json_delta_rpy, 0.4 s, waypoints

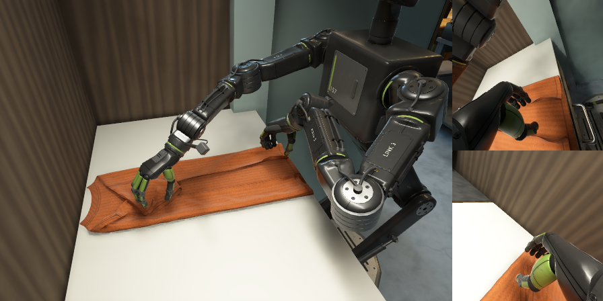R 688 115 208, 16 22 -96, 92 31 23, 50, tips 15 14 124, 21 80 125, 4 79 125, -13 80 121, -27 82 109. L 285 2 230, -1 0 -100, -43 90 1, 43, tips 15 -18 124, 21 -75 125, 4 -76 126, -13 -76 122, -28 -78 109. Base. Camera 633 731 800, -18 -79 -59, -97 23 -1

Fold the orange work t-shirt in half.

{"right": {"position": {"x": -52.3, "y": -62.8, "z": 41.6}, "rotation": {"roll": -6.1, "pitch": 1.1, "yaw": 2.9}, "thumb": {"thumb_x": 0.2, "thumb_y": -0.7, "thumb_z": 0.3}, "index": {"index_x": -0.4, "index_y": 0.0, "index_z": -0.3}, "middle": {"middle_x": 0.0, "middle_y": 0.2, "middle_z": 0.0}, "ring": {"ring_x": 0.0, "ring_y": 0.1, "ring_z": 0.0}, "little": {"little_x": -0.3, "little_y": -0.6, "little_z": 0.6}}, "left": {"position": {"x": 0.0, "y": -0.5, "z": 0.0}, "rotation": {"roll": 0.1, "pitch": 0.0, "yaw": 0.0}, "thumb": {"thumb_x": 0.0, "thumb_y": 0.4, "thumb_z": 0.1}, "index": {"index_x": -0.2, "index_y": 0.2, "index_z": -0.4}, "middle": {"middle_x": 0.0, "middle_y": 0.1, "middle_z": 0.0}, "ring": {"ring_x": -0.4, "ring_y": 0.1, "ring_z": 0.1}, "little": {"little_x": -0.2, "little_y": 0.0, "little_z": -0.2}}}
